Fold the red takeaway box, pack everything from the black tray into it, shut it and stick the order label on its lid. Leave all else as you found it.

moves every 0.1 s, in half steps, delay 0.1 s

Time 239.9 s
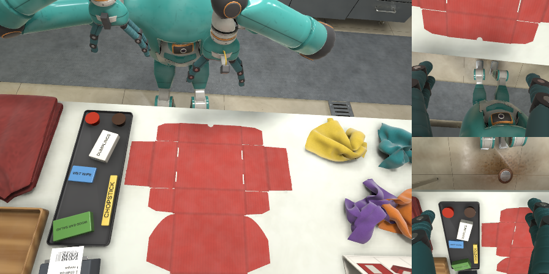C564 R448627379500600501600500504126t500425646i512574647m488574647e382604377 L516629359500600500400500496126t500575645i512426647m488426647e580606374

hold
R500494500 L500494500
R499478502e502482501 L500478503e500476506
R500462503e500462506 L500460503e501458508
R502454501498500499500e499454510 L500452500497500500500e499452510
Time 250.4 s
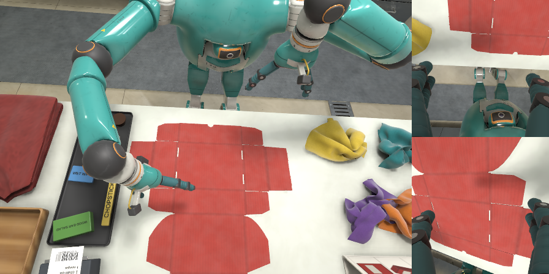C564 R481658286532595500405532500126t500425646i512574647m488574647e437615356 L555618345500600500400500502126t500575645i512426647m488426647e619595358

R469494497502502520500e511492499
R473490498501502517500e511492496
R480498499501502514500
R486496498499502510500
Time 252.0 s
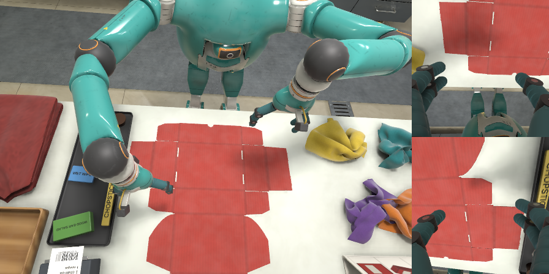C564 R472659286514599500401514502094t500442646i512553647m488553647e439614355 L556635320495600501400495501093t500558646i512447647m488447647e620598357

R499508502t500506499i500489496m500489496 L502566408499500507500t500494500i500511497m500511497
R499508502t500507500i500488492m500488492 L502568408498500506500t500493499i500511492m500511492
R498508499t500508500i500487485m500487485 L500566408498500506500t500492499i500513486m500513486
R500506500t500509497i500488488m500488488 L498564412498500506500t500491497i500512487m500512487
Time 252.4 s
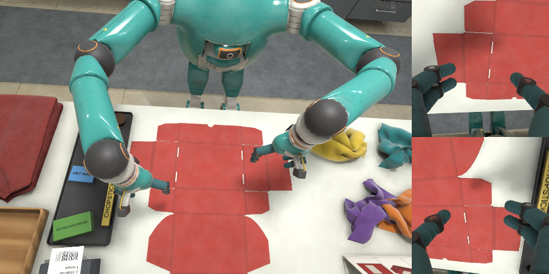C564 R472660286514599500401514502064t500452646i512534635m488534635e438615355 L556652297489599501401489501065t500548645i512465636m488465636e613607352

R500506500t500510493i500497493m500497493 L502562418498500506500t500491493i500504493m500504493
R500504500t500509489i500497497m500497497 L502550433499500504500t500491490i500503497m500503497
R500504500t500512488i500502500m500502500 L500534453t500487487i500502499m500502499
Rt500510496i500496498m500496498 L499518476t500488495i500503498m500503498
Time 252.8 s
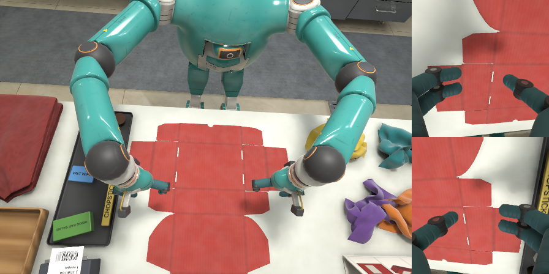C564 R472661286514599500401514502047t500467633i512531631m488531631e438616355 L557661284487599501401487501046t500533633i512470631m488470631e602614348

Rt500497502i500498500m500498500 L498506493t500502501i500501499m500501499
Rt500498499 L497500500499500502500t500502499
Rt500501495 Lt500500496
Rt500504495 L500500500t500497496
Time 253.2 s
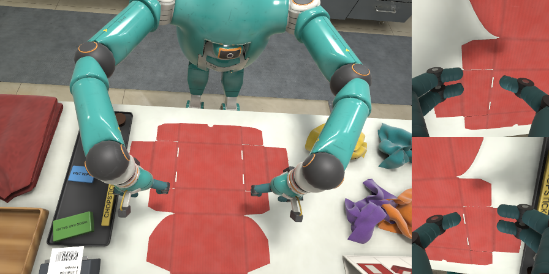C564 R472661286514599500401514502044t500467631i512529631m488529631e438616355 L557661284486599501401486502044t500532631i512471630m488471630e601614348

R502518501t500504499i500497499m500497499 L501516498t500498499i500503499m500503499
R504544501499500502500t500508498i500492497m500492497 L504542498t500492498i500508498m500508498
R504566501t500503499i500499500m500499500 L507562501t500496499i500501500m500501500
R506576502t500499499i500503501m500503501 L507570501t500501499i500497501m500497501
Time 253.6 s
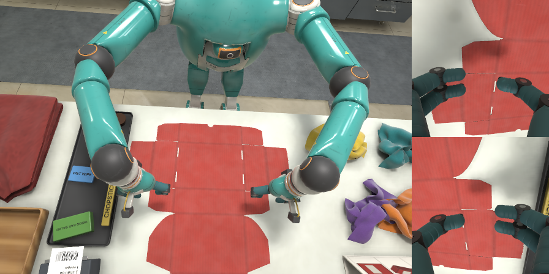C564 R473672286513599500401513502035t500473629i512525630m488525630e437620356 L558672284486599501401486502035t500527629i512475629m488475629e603618347

R506576505 L507572501
R505572504 L506566502t500503501
R504558501 L504554501
R503540500i500501500m500501500 L503538500
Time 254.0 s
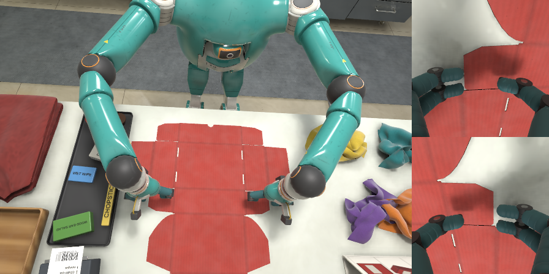C564 R474686287514599500401514502041t500470629i512528631m488528631e436627356 L559685284486599501401486502042t500530630i512471630m488471630e605626348

R500522500 L500520500
L499512502
Li500499502m500499502
hold
Ri500501501
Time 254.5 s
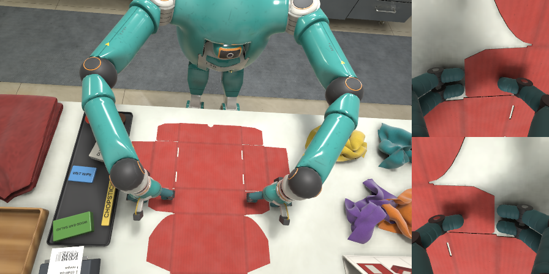C564 R474688287513599499401513502041t500470629i512528630m488528630e436628356 L559685284487599500401487502042t500531630i512472629m488472629e605626348

R503506500m500502501 L497510500i500498502
R508506499i500502501m500502502 L492508501m500498503
R513506500 L489506501i500498503
R511506499 L489508501
R508500499 L492502501m500499502
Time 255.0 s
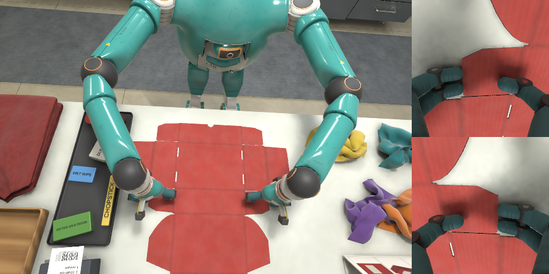C564 R476687287513599499401513502043t500470629i512530631m488530630e436628356 L558685284487599500401487501043t500531630i512470631m488470631e604626347

R508492499 L492494501
R508482499i500499500 L492486501
R508474499 L492478501i500501500m500501500
R510470501m500497499 L490470499i500503499
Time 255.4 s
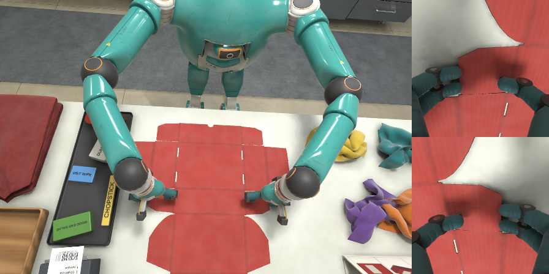C564 R476684287513599500401513502045t500470629i512532632m488532632e437627355 L557682284487599500401487501046t500531630i512468633m488468633e603625347

R513468500i500497499 L487466500i500504498m500504498
R518468500i500496499m500496499 L480466502
R526466501m500495499 L475466502i500505498m500505498
R533468499i500495499 L467468501i500506498m500506498
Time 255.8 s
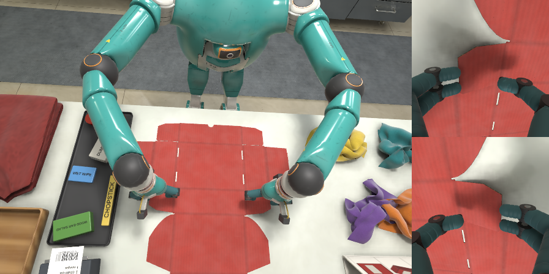C564 R479677287513599499401513502045t500470629i512532631m488532632e438623355 L555675284487599500401487501046t500531630i512467632m488467632e601621347

R540472500i500495498m500494498 L460472500i500507498m500506498
R545480499i500494499m500494498 L452478501i500507498m500507498
R550488500m500494498 L448488503
R548500499502498491500i500496501 L446500502501502508500i500506499
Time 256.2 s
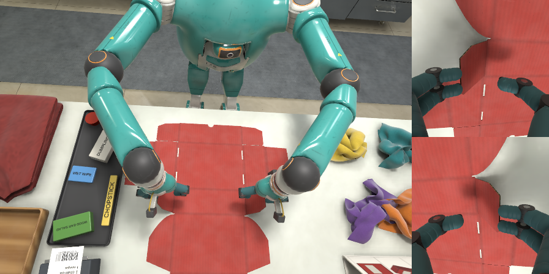C564 R488670287513599499401513502039t500470629i512526628m488527629e444620353 L546667284486599500401486501040t500531630i512473628m488473628e594618346

R544514498501500483500i500498502 L452516501501502517500i500504501
R541522498499500476500i500501504m500499501 L456524499502500525500i500500503m500500503
R540522500501500472500i500506506m500502501 L457526498502500528500i500496505m500496505
R536524501501500472500i500510507m500503501 L463532495502500528500i500492506m500492506
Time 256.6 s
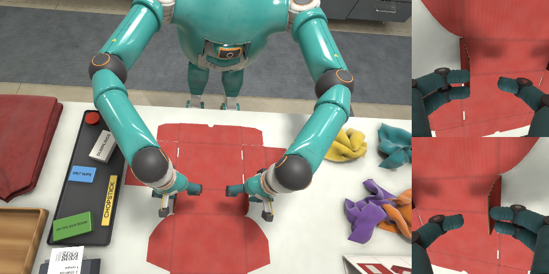C564 R496673287528596499404528502038t500470629i512524629m488526630e444624353 L537669284472596500404472501036t500531630i512477628m488477628e593621346

R533514502499500470500i500506503m500503501 L465522492501500530500i500494503m500494503
R525516505501500472500i500504502 L474516491499500528500i500495502
R519522506499500473500 L479522490499500528500m500498500
R513526503498500475500i500502500m500501500 L485526490501500527500
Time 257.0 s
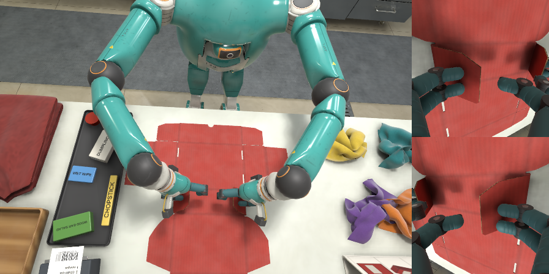C564 R503677288550587498413550502042t500470629i512530632m488528631e440631354 L530675282450587501413450501043t500531630i512470632m488471631e595628346

R509524502500500479500 L491524492502500523500
R507520501499498486500i500501499 L493520496501500514500i500499500
R504520501500500494500i500500499 L496520499
R504518501 L494516500499500502500i500500499
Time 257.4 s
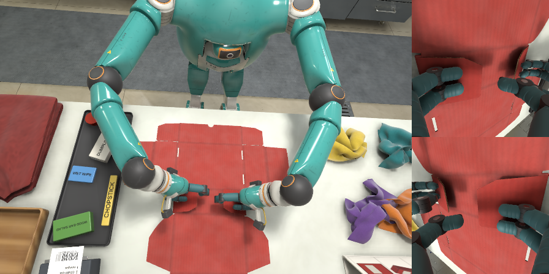C564 R505681288557582498418557502042t500470629i512530631m488529630e437637356 L528679281443582501418443501043t500531630i512470632m488471631e595633347

R503512500i500500499 L497512500
R503510500i500499499 L497512500
hold
R498494496500498506500 L502498507502500494500
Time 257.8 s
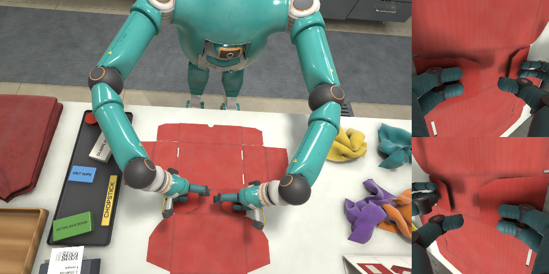C564 R505682288556583498417556502042t500470629i512529630m488528630e438637356 L528679281444583500417444501043t500531630i512470630m488472630e596634347

R491472489501500517500m500501501 L510478519500500484500i500501500
R479444490501500527500 L521448518499500473500
R473426498501500535500 L531426513500500463500
R470432501502500538500 L530428505500500463500
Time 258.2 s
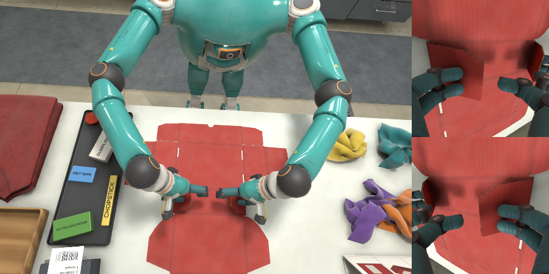C564 R500669286536593499407536501042t500470629i512529630m488529631e442627353 L534667284464593500407464501042t500531630i512471630m488471631e596624346

R473448501501502533500 L527446499499500467500
R483472499502502520500 L517470499500500479500
R493488499501500508500 L507488498501500490500
hold
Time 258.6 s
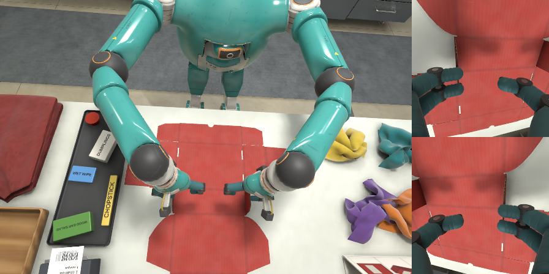C564 R496664286524597499403524502042t500470629i512529630m488529631e446619352 L537662284476597500403476501042t500531630i512471630m488471631e591616346

L500500500
hold
hold
hold
R478506510500500516500 L508502506
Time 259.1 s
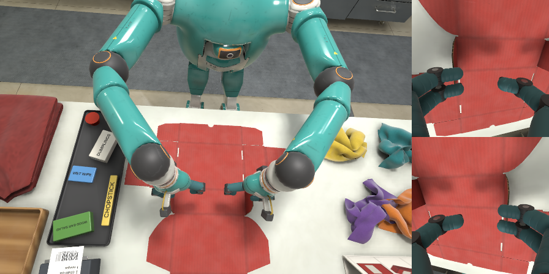C564 R496664286524597499403524502042t500470629i512529630m488529631e446619352 L537662284476597500403476501042t500531630i512471630m488471631e591616346

R459516520501500530500 L517502517
R469542515501500524500 L525500524500500497500
R489570507501500514500 L529498527
R500584503 L534500531501500496500
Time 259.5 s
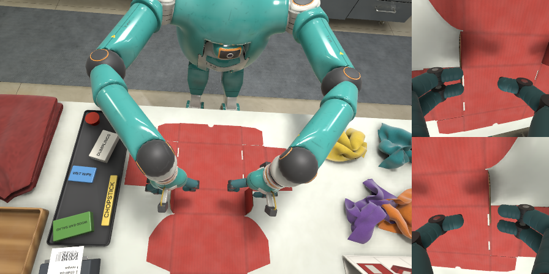C564 R490673290507600500400507502042t500470629i512529630m488529631e444621352 L542662289478597500403478501042t500531630i512471630m488471631e600616347

R508578499 L537502534e555492513
R520554498 L540500536501502496500
R533528499 L539500538
R538510498 L537502540500500497500
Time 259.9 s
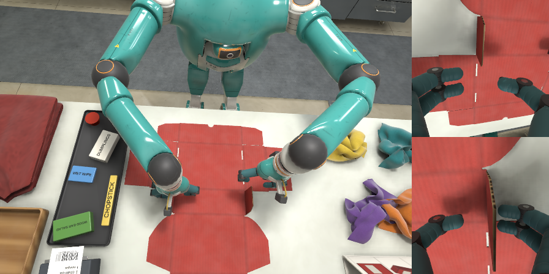C564 R493685289507600500400507502042t500470629i512529630m488529631e447627352 L550662296480598500402480502042t500531630i512471630m488471631e613615350

R535502499 L533504541500500497500
R533500499 L529506543503500497500
R528496501 L526508546503500497500
R503476500 L522508548
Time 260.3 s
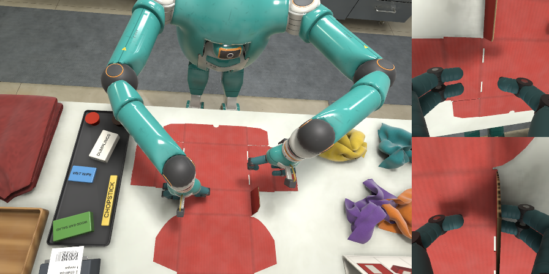C564 R501686289507600500400507502042t500470629i512529630m488529631e452627350 L557663307483599500401483502042t500531630i512471630m488471631e623615355

R480452502 L520510548
R478422507500500494500 L518512550501500498500
R489404519499500492500 L517512551
R489426553501500490500 L517514551
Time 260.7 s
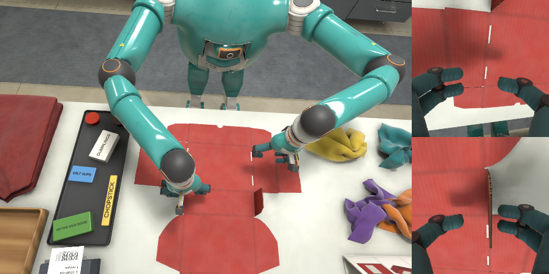C564 R498673290510600499400510502042t500470629i512529630m488529631e447620352 L561665317484599500401484502042t500531630i512471630m488471631e632615360

R485462589500500487500 L517514548501500498500
R476496606 L514512549
R472514610501500496500 L515512550e527490523
R472526610503500500500 L517512548e525492524
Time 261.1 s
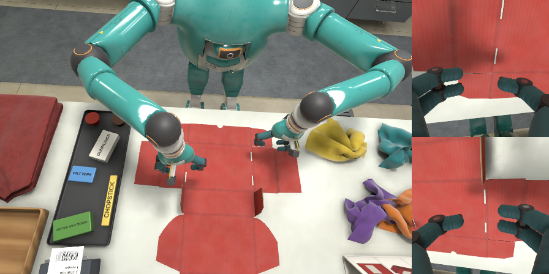C564 R494666310516599498401516502042t500470629i512529630m488529631e426620361 L565669328485599500401485502042t500531630i512471630m488471631e639614365

R472530610 L517512545
R472532607503500503500 L515512541501500498500
R473530597 L511508533
R478524578 L508506525
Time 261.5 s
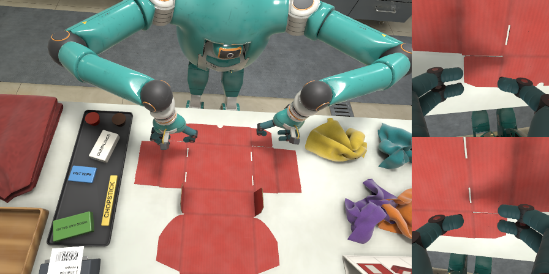C564 R487672334515599498401515502042t500470629i512529630m488529631e412620373 L568671337486599500401486501042t500531630i512471630m488471631e644614370

R483516557502500501500 L506506518
R493510530 L504504511
R498504509
hold
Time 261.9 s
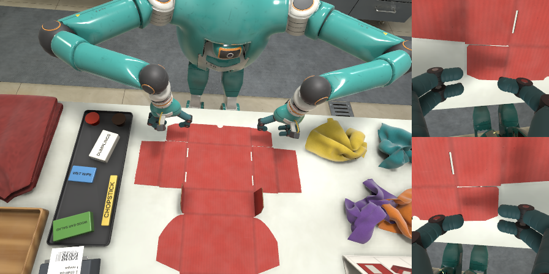C564 R484675344514599498401514503042t500470629i512529630m488529631e408620377 L569672341486599500401486501042t500531630i512471630m488471631e645614371

hold
R499524502 L500522497498502499500
R499546502 L498546496
R497554500500502500500 L497554495500502500500
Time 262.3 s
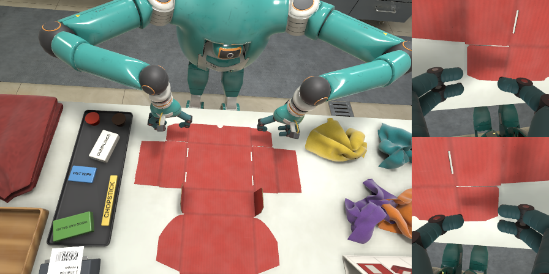C564 R484678344514599499401514503042t500470629i512529630m488529631e408622377 L569675340486599500401486502042t500531630i512471630m488471631e645616370

R497550500e499514502 L497550495500502500500
R499540502500502500500 L498538499
R500526500 L500526500
L500514500
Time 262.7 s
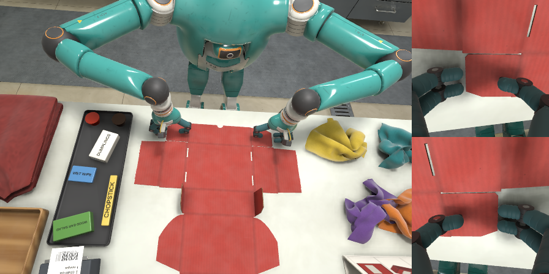C564 R484687344514599499401514504042t500470629i512529630m488529630e408625377 L569685340486599500401486503042t500531630i512471630m488471631e644621369

R502512501i500500501
Ri500500502
Li500499501
Rm500501503
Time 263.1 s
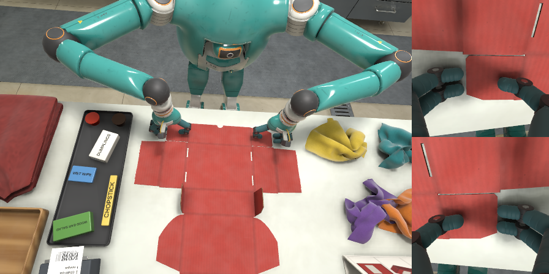C564 R484687344513599498401513504041t500470629i512528629m488528629e408625377 L569686340487599500401487503042t500531630i512472630m488472630e644621369

R508510499m500502503 L494506500i500499502m500499502
R513508500i500501503m500502504 L490506499m500498502
R513508500 L490506499i500499502
R511508499 L490504499
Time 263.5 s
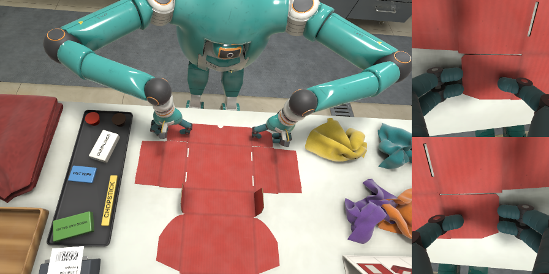C564 R485687344513599499401513504043t500470629i512530631m488530630e409625376 L568685340487599500401487503043t500531630i512470630m488470630e643621368

R511502499i500500502 L492498501e497492497
R511492499 L492488501
R510484501 L493480499m500502500
R510476501i500496499m500496500 L493474499i500504499m500504499
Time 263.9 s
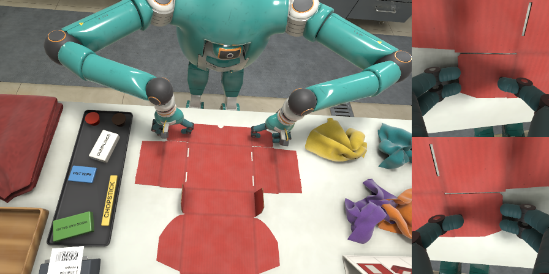C564 R486685344513599499401513504046t500470629i512533633m488534633e410625375 L567683340487599500401487503047t500531630i512467632m488467632e643619368

R513470500i500494498m500495499 L489470501i500505499m500505499
R516468500i500493497m500493498 L484468500i500506499m500506499
R521466500 L477466499i500507498m500507499
R530466499i500491496m500491497 L472466499i500508498m500508498
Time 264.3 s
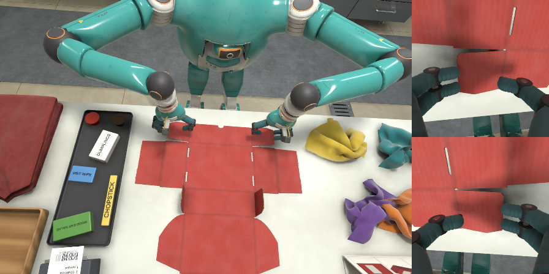C564 R488678344513599499401513504047t500470629i512534633m488534633e411622374 L565676340487599500401487503047t500530630i512466632m488466632e641616367

R538470498i500490496m500490497 L465470501i500509497m500509498
R543476499m500490496 L459476502i500510496m500510497
R548484499i500490498m500490497 L451484503i500510497m500510498
R551494499502498494500i500491500 L449494501502502504500
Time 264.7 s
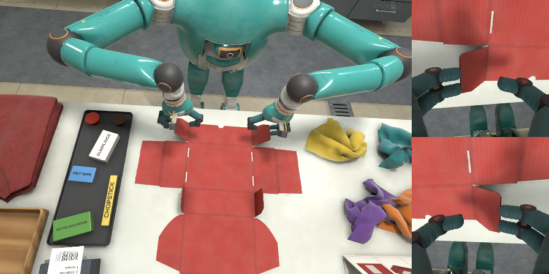C564 R495671343513599498401513504040t500470629i512528627m488527628e417620368 L558669340488599500401488503041t500531630i512472628m488472628e635614363

R548508499502498488500m500495501 L452508501502500513500i500505501
R543516499501500480500m500499502e503518497 L457518501502500523500i500501503m500501504
R540518500499500473500i500504506m500504502e491518508 L460520500501500527500i500496505m500496506
R541516501499500470500i500510507m500505501 L462522499502500528500i500492506m500492506
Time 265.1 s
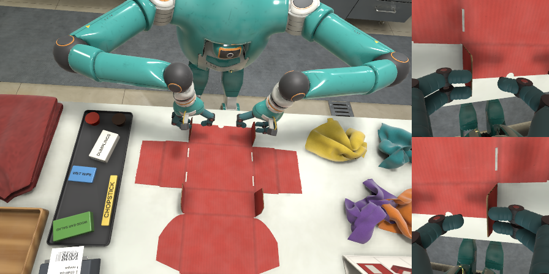C564 R505672344525597499403525504035t500470629i512521628m488524630e419623366 L548670340475597501403475503034t500531630i512478628m488480628e633617361

R536510504499500470500i500508505m500505501 L463516497501500530500i500493503m500492504
R529516509499500473500i500508503 L470516498501500530500i500495501m500493502
R522522511498500472500 L477520496501500530500m500494501
R516524509498500472500i500504500 L484522494501500527500e523526517
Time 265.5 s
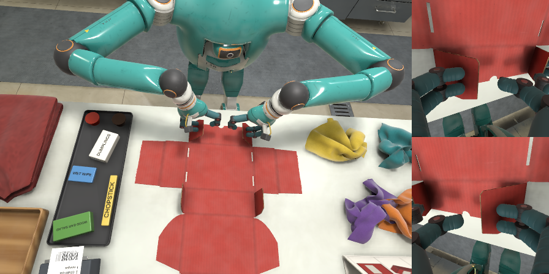C564 R513676345547588498412548503042t500470629i512530632m488529631e415629370 L540674339452588502412452503043t500531630i512472631m488470632e637624363

R512524508499500476500 L488524495501500524500e518522516
R509522505500500482500i500501500 L491522498500500518500
R506522502499500489500 L496520499501500511500
R504520501i500499499 L497520500m500500499
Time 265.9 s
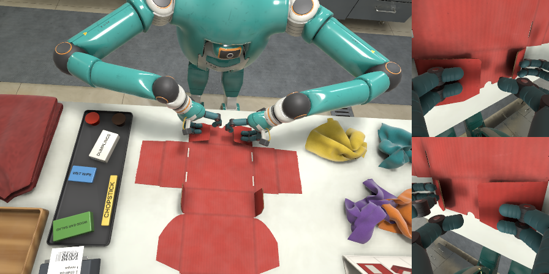C564 R515681346557582497418558503043t500470629i512531632m488529631e411635374 L538679339443582502418443503043t500531630i512471631m488469632e640628365

R503514500 L496514502
R503514500 L497510500m500501499
Ri500499500 L497510500
R503508497502498501500 L499504502500500500500
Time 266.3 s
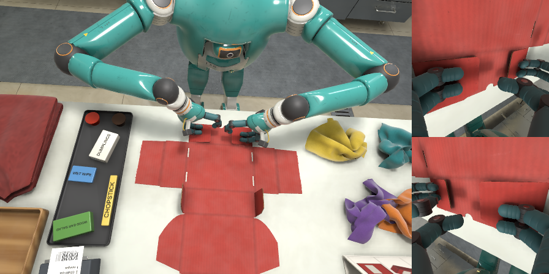C564 R515681346557582497418557503042t500470629i512530630m488528630e411635374 L538679339443582502418443503043t500531630i512472631m488470630e640629365

R495488488502498510500 L505484507499500489500i500499500m500501501
R485462477502500520500m500502501 L517456511499500476500
R472428484501502535500 L532426506498500462500
R457414492502500547500 L546416495497500451500
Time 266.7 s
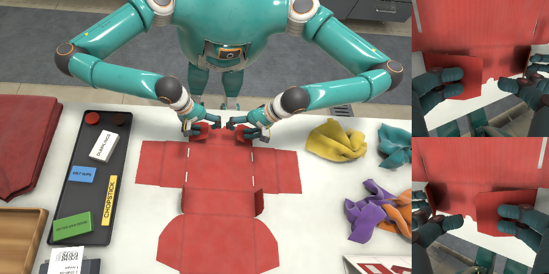C564 R511673343542591498409542504042t500470629i512529631m488529631e416628369 L542671340458591501409458503043t500531630i512471631m488471631e637621363

R434434478502500541500 L564438471499500457500
R416468457501500530500e492456509 L580472449501500472500
R408490445502500520500 L587494438500500482500
R407500442501500514500 L588504433499500486500
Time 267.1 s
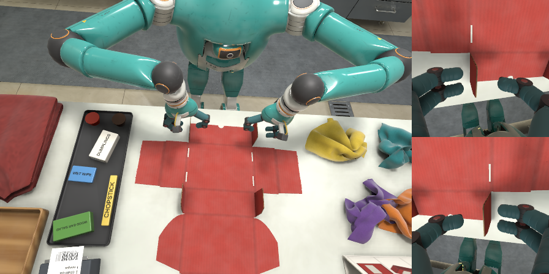C564 R491664333518598499402518504042t500470629i512529631m488529631e416618369 L562662329482598501402482503043t500531630i512471631m488471631e636613363

R406514441499500510500 L588516433499500489500e521498518
R404524443499500507500 L587526435
R409532449 L585532441500500497500
R418536454 L578536448
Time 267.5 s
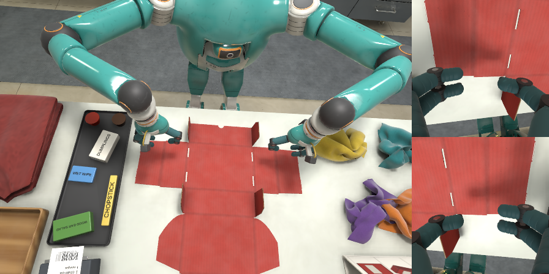C564 R470670321515599499401515504042t500470629i512529631m488529631e410619375 L581668316485599501401485504043t500531630i512471631m488471631e641615367

R435532463 L561532460
R454522474 L542522472498500499500
R476512488 L523512485
hold
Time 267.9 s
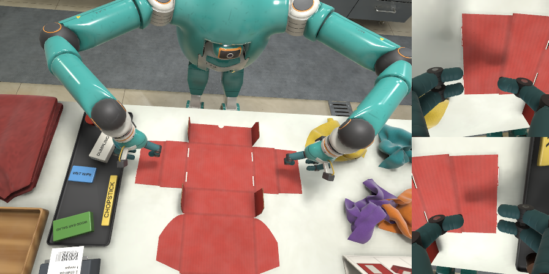C564 R462674316515599499401515503042t500470629i512529631m488529631e408621377 L589672310486599501401486504043t500531630i512471631m488471631e643617368

R500500500
hold
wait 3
L497500500
hold
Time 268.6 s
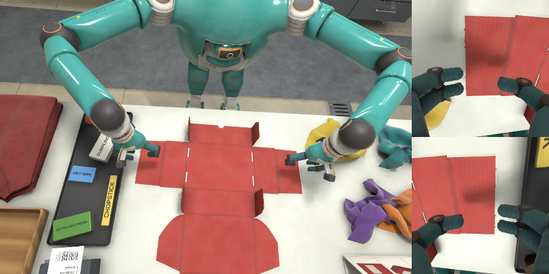C564 R462674316514599499401514504042t500470629i512529631m488529631e408621377 L588672310486599501401486504043t500531630i512471631m488471631e643617368

hold
hold
R502520501 L501520498
R502542501502502501500 L501540498
R500552500 L501550498
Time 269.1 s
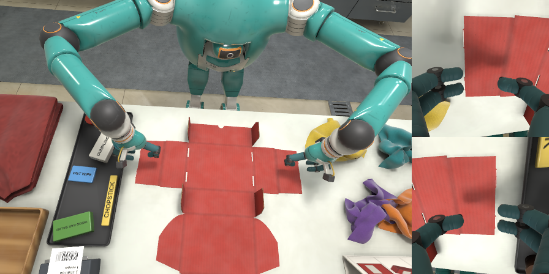C564 R462677317514599499401514504042t500470629i512529631m488529631e408623377 L588675310486599501401486504043t500531630i512471631m488471631e643619368

R500548500 L500550497500502500500
R500540500 L500542500
R503528500 L500528500
R506514500 L497514500
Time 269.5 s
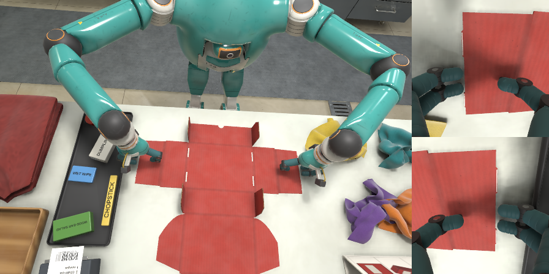C564 R462687317514599500401514505042t500470629i512529631m488529631e408627376 L589685310486599501401486504042t500531630i512471630m488471631e642623367

R508508499 L492510501
R511508499500500500500m500500501 L489508501
R508506499 L489506501i500500501
R507498501m500499501 L490498499
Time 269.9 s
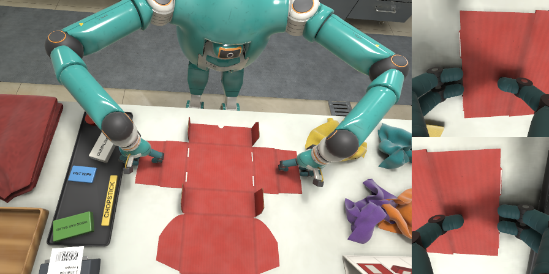C564 R464687317513599499401513505043t500470629i512530630m488530630e409627376 L587685310487599500401487504043t500531630i512470630m488470630e642623367

R510488501 L490490499
R510478501i500498500 L490480499
R508472499 L490472502i500503500e497484497
R513470500i500496499m500495499e503482497 L487468502i500504499m500504499e497480500
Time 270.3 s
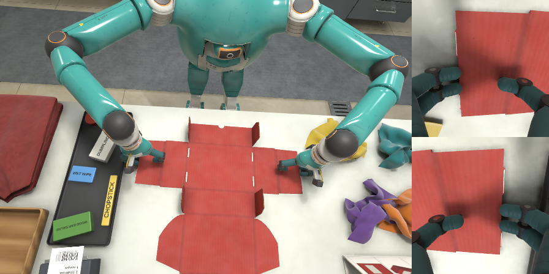C564 R465684316513599499401513505045t500470629i512532632m488532632e409626375 L587682310487599501401487504046t500531630i512467632m488468632e641621366

R516466500i500495499 L483466501i500505499m500505499
R523464498i500495498m500494498 L477466499i500506498m500506498
R528468501i500494498m500493498 L472468499i500507498
R537468500 L463468500i500508498m500507498
